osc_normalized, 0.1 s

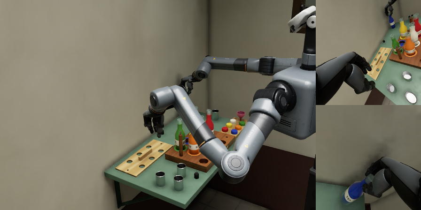R 823 -58 167, 20 -2 -98, 97 -10 20, 23, tips 17 29 122, 26 69 124, 6 69 123, -13 40 65. L 415 484 267, -1 0 -100, -97 24 0, 31, tips 16 -23 123, 26 -71 124, 6 -71 125, -13 -41 66. Base. Camera -596 1237 960, 73 -55 -41, -62 -78 -5

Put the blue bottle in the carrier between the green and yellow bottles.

[0.000, 0.000, 0.000, 0.000, 0.000, 0.000, 0.26, 0.000, 0.000, 0.000, 0.000, 0.000, 0.000, 0.000, 0.000, 0.000, 0.000, 0.000, 0.000, 0.000, 0.000, 0.000, 0.000, 0.000, 0.000, 0.35, 0.000, 0.000, 0.000, 0.000, 0.000, 0.000, 0.000, 0.000, 0.000, 0.000, 0.000, 0.000, 0.000, 0.000, 0.000]
